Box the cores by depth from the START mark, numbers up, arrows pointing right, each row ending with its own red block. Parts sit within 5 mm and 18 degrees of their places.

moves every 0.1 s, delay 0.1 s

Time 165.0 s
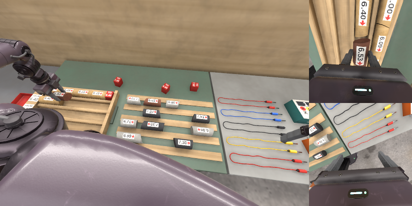C558 R622604273500600500590500456110e614508202 L365641352500600500512500599047e380547283 E526557

L502497498
hold
hold
L500499499
L500504499
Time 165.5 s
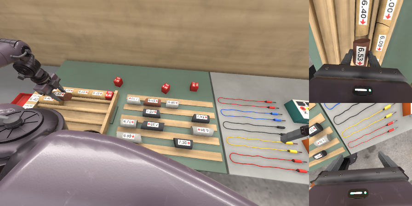C558 R622604273500600500590500456110e614508202 L366641352500600500511500599047e380547283 E526557

L501509499
L501514499
L500518499
L500518499
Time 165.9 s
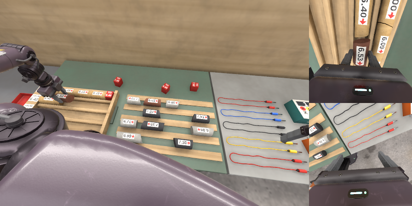C558 R622604273500600500590500456110e614508203 L366647352500600500512500599047e380547285 E526557

L500516498
L499512498
L499508499
L499505499
